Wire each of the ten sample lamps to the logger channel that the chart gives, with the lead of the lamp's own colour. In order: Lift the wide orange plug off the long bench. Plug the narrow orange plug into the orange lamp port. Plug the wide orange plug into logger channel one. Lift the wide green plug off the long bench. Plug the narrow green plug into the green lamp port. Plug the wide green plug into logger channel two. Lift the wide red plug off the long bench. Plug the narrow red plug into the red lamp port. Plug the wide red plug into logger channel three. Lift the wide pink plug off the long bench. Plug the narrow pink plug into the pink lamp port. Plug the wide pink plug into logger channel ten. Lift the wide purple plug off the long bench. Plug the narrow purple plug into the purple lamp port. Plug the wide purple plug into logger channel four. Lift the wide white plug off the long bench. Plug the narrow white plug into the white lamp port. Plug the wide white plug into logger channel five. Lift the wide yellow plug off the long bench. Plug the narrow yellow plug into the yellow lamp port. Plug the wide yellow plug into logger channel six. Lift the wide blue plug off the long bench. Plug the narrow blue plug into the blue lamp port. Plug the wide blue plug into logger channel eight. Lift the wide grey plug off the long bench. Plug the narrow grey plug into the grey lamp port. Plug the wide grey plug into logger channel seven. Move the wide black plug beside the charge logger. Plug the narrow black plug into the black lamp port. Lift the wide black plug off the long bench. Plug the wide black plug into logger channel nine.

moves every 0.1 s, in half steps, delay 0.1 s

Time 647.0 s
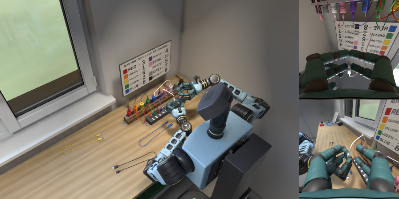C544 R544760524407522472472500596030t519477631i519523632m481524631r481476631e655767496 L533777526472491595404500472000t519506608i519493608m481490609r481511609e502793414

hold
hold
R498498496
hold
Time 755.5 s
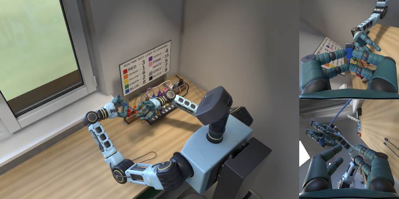C544 R482764488421498438508599487031t519477631i519524631m481523631r481477631e595786494 L466746487579517559527577442010t519513608i519487608m481494609r481506609e467772403

R439496474 L509588434585542520500e507528468
R451496481 L506572446572530512500e504522467
R465498486 L504554461556518507500e501514475
R481498492 L504532476535510503500
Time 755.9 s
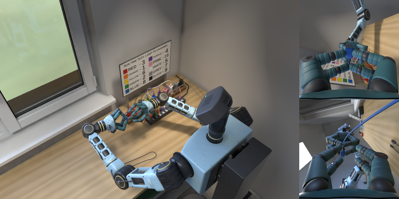C544 R472763484422496438508598484031t519477631i519524631m481523631r481477631e586784492 L467758477589503545509597477010t519513608i519487608m481494609r481506609e469777398

hold
R499498498500500500500
hold
hold
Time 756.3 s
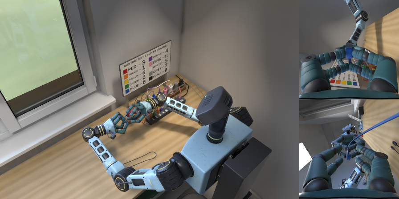C544 R470763483421496438508598485031t519477631i519524631m481523631r481477631e584784492 L467761475590498543508599487010t519513608i519487608m481494609r481506609e469779396

hold
R498498496500502500500
R494496492
R483494484500504500500
R475492479500504500500
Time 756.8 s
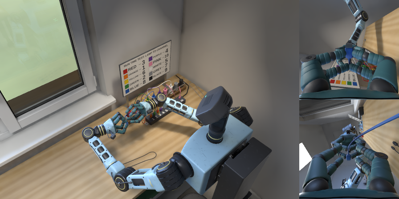C544 R469763483421496439508598484031t519477631i519524631m481523631r481477631e583784491 L467761475591499542508599487010t519513608i519487608m481494609r481506609e469779396

R471494476502504499500
R473494475
R480496481
R488496488500502500500
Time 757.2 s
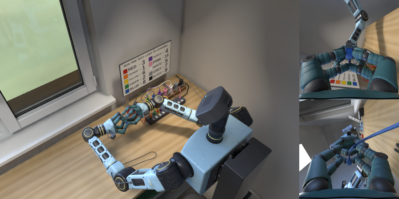C544 R464762479420497440508599485031t519477631i519524631m481523631r481477631e580783490 L467761475591499542508599487010t519513608i519487608m481494609r481506609e469779396

R495498494
hold
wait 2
R502498499
R500500500500502500500t500505500i500495500m500495500r500505500
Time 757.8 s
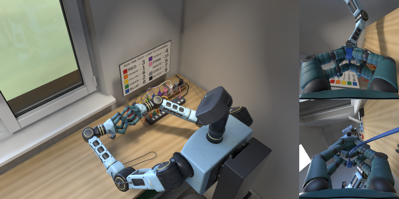C544 R463762478420497441508598484031t519477631i519524631m481523631r481477631e579783490 L467761475591499542508599487010t519513608i519487608m481494609r481506609e469779396

hold
Rt500505500m500495500r500505500
Rt500505500i500495500m500495500r500505500
Rt500505500i500495500m500495500r500505500
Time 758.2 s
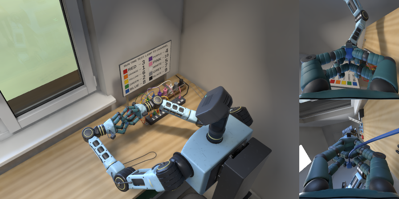C544 R463762478419497441508598484021t519482631i519519631m481519631r481481631e579783489 L467761475591499542508599487010t519513608i519487608m481494609r481506609e469779396

Rt500505500m500495500r500505500
Rt500505500i500495500m500495500r500505500
Rt500505500i500495500m500495500r500505500
Rt500505500m500495500r500505500
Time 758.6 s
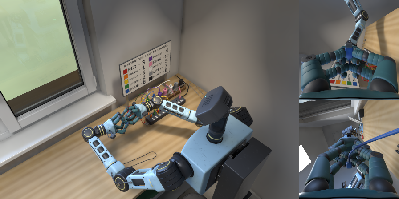C544 R463763478419497441508598484010t519488631i519514631m481513631r481487631e579783489 L467761475591499542508599487010t519513608i519487608m481494609r481506609e469779396

Rt500505500i500495500m500495500r500505500
Rt500505500i500495500m500495500r500505500
Rt500504500m500495500r500505500
Rt500505500i500495500m500499500r500500499
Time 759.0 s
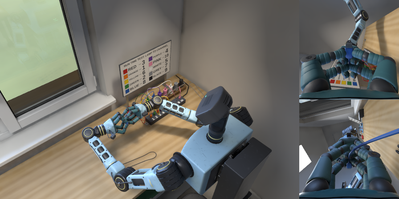C544 R463763478419497441508598484000t519494631i519509631m481509632r481491632e579783489 L467761475591499542508599487010t519513608i519487608m481494609r481506609e469779396

Rt500505500i500495500r500500499
Rt500505500i500494500m500500499r500500499
Ri500493499
Rm500497499
Rt500507496i500491495m500492497r500507497
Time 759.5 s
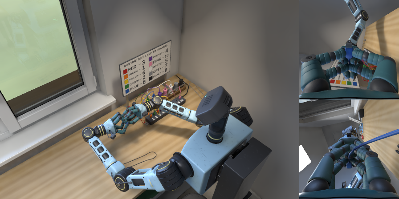C544 R463763478419497441508598484000t519496633i519508633m481509632r481490631e579783489 L467761475591499542508599487010t519513608i519487608m481494609r481506609e469779396

Rt500511494i500485492m500486494r500512495
Rt500515492i500480489m500481491r500517492
Rt500514493r500517492
hold
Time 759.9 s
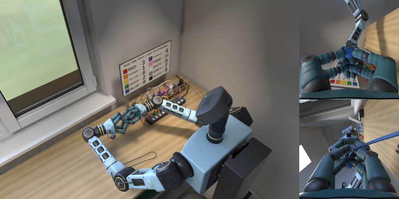C544 R463763478419497441508598484000t519497632i519508632m481507631r481491631e579783489 L467761475591499542508599487010t519513608i519487608m481494609r481506609e469779396

Lt500497499i500504498m500505497r500494497
Lt500498499i500503498r500495497
hold
hold
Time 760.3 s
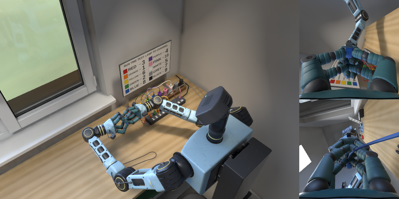C544 R463763478419497441508598484000t519497632i519508632m481507631r481492631e579783489 L467761474591499542508599487010t519513608i519487608m481494609r481506609e469779396

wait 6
Lt500500499i500501499m500501498r500499498
Lt500503500i500498500m500494499r500506499
Lt500505501i500496501m500489500r500511500
Li500495501m500489500r500511500
hold
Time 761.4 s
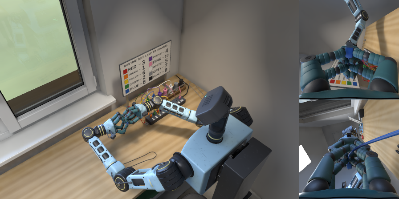C544 R463763478419497441508598484000t519497632i519508632m481507631r481492631e579783489 L467761475591499542508599487014t519515608i519485608m481490609r481510609e469779396

Li500498500
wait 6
L504498500
hold
hold
hold
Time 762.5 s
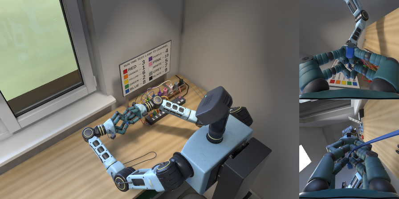C544 R463763478419497441508598484000t519497632i519508632m481507631r481492631e579783489 L467761475591499542508599487020t519518609i519482609m481482609r481518609e469779396

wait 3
L496498495
R502498499503500501500 L484498490
R502500504511500499500 L465500481e476474491
R501500511523502498500 L447500472e466464489
R499504525545504492500 L435500466e462456489
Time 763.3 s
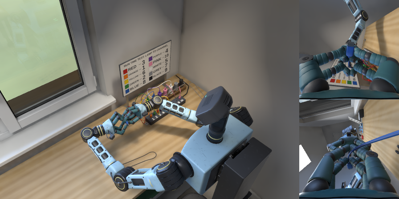C544 R463763478419498441508599486000t519497632i519508632m481507631r481492631e579782490 L465761474591498542508599487020t519518609i519482609m481482609r481518609e468777396

R495506536567506488500 L435498465e462450494
R493508545585506484500 L446498470e470456497
R492510548593506482500 L461498474
R493512550600508482500 L484498470
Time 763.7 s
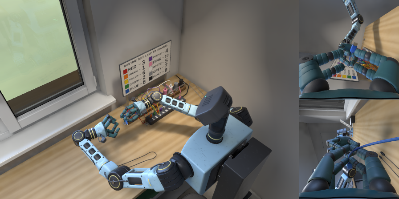C544 R461764483418519446513598515000t519497632i519508632m481507631r481492631e578776497 L455762469591498542508599487020t519518609i519482609m481482609r481518609e462771394

R494514547600508482500 L504498458
R492514544602508483500 L527500425498502501500
R491516542602508481500 L542500392497504499500
R490516540602508483500 L552500367
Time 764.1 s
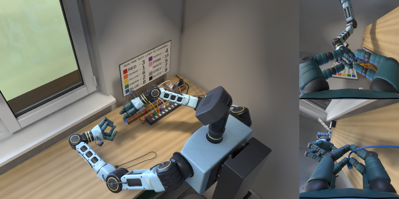C544 R460768491421552468524575562000t519497632i519508632m481507631r481492631e576764504 L453762463591499543507599487020t519518609i519482609m481482609r481518609e461772389

R491518537600508482500 L556500361497506499500
R497520541594508484500e475448503 L550498381497506499500
R512520549584510485500 L539498413
R542514566563514488500 L524498449
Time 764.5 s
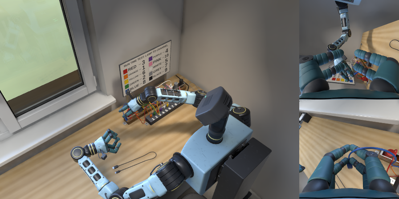C544 R458771498426567504532529590000t519497632i519508632m481507631r481492631e572754505 L460762442591500542507599485020t519518609i519482609m481482609r481518609e465779369

R575508584543518493500
R603502602523522498500e586502546
R620498609511522499500e605504548
R629496614504524503500e616502545 L504498500500502500500
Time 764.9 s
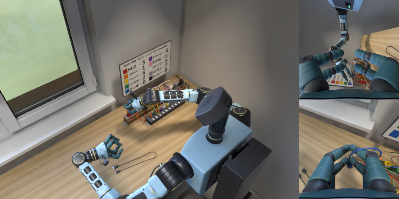C544 R467773510431566530541501591000t519497632i519508632m481507631r481492631e578752510 L463762436591499540508599485020t519518609i519482609m481482609r481518609e467780363

R631496613501524502500e619500537
R632496615501524502500e622496529
R632494615501524502500
R633496616501524502500
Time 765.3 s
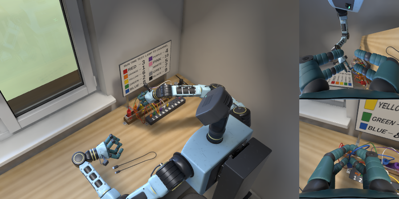C544 R487772528435564540552499585000t519497632i519508632m481507631r481492631e597752516 L463762436592499540508599485020t519518609i519482609m481482609r481518609e467780363

R633496616501524502500
R633496616501524502500e615484496
R631496613502524504500e608478491
R628498603506524508500
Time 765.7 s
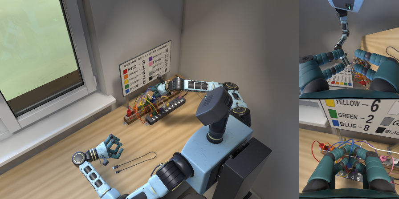C544 R507772547439563549562499578000t519497632i519508632m481507631r481492631e616751517 L463762436592499540508599485020t519518609i519482609m481482609r481518609e467780363

R623504588513522514500 L504500498
R614516559526522527500
R601526527537522536500
R576532502538516537500
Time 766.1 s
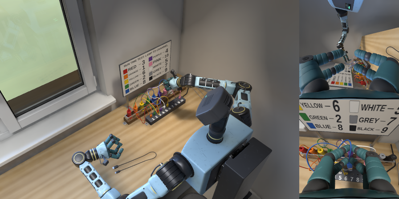C544 R527772562442556560572500570000t519497632i519508632m481507631r481492631e634748513 L463762436592499540508599485020t519518609i519482609m481482609r481518609e467780363

R552534489532510531500
R530532484525504526500e535532470
R524534484521504521500e524566462
R522552490517504516500e515592453
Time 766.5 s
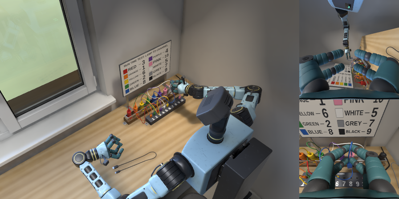C544 R537777562439533572577501564000t519497632i519508632m481507631r481492631e645750507 L463762436592499540507599485020t519518609i519482609m481482609r481518609e467780364

R522572494512506512500e507608444
R517586499e497608442
R513590498e490602441
R506574499e487582449
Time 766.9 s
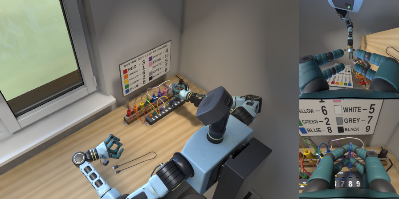C544 R540786561438523575578502563000t519497632i519508632m481507631r481492631e647764500 L463762436592499540507599485020t519518609i519482609m481482609r481518609e467780364

R505552497e488558461
R504528498
hold
R502504499
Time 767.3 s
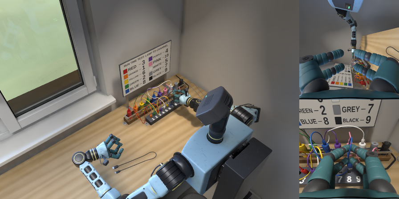C544 R540796561439522576578502562000t519497632i519508632m481507631r481492631e646775493 L463762436592499540507599484020t519518609i519482609m481482609r481518609e467780364

hold
hold
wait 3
L501500497
hold
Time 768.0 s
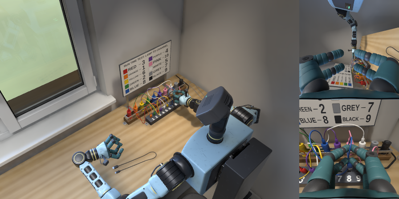C544 R540796561439522576578502562000t519497632i519508632m481507631r481492631e645776492 L463762436592499540507599485020t519518609i519482609m481482609r481518609e467780364

hold
L501498497
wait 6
R503502496500502504500
R505508496497504508500e495524480
R505516496494504512500e490536469
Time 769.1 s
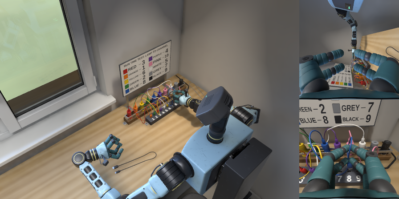C544 R540796561439522576578502562000t519497632i519508632m481507631r481492631e645776492 L463762436592499540507599484020t519518609i519482609m481482609r481518609e467780363

R505522497493506512500e487542464
R504520498e486538467
R502516499e485530474
R500510500499502503500e486524480
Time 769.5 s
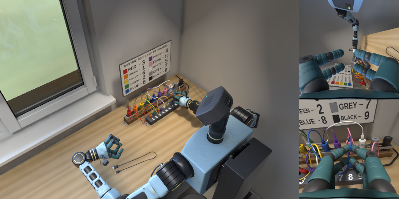C544 R541799561440521577580509560000t519497632i519508632m481507631r481492631e644781487 L463762436592499540507599484020t519518609i519482609m481482609r481518609e467780363

R498508501e487520482
R499508503e486520484
R499508503e487518486
R499508503e487516486
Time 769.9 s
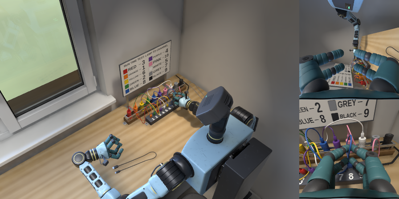C544 R541801561440520577580510559000t519497632i519508632m481507631r481492631e642785484 L463762436592499540507599485020t519518609i519482609m481482609r481518609e467780363

R498506501e487516486
R498506501e489516485
R500508500e488518484
R500512500e488518484
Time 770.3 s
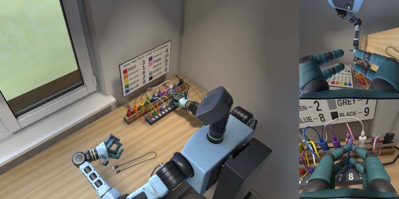C544 R540802562440520577580510559000t519497632i519508632m481507631r481492631e640787482 L463762436592499540507599485020t519518609i519482609m481482609r481518609e467780363

R502516499e487518482
R503520501e486518480
R504522503e486518480 L501500502
R504524503e485518478
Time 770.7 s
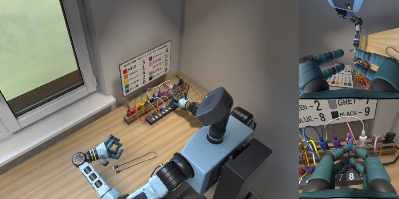C544 R540803562440520578580510559000t519497632i519508632m481507631r481492631e638790480 L463762435592499540507599485020t519518609i519482609m481482609r481518609e467780364

R503526501
hold
hold
R502510499
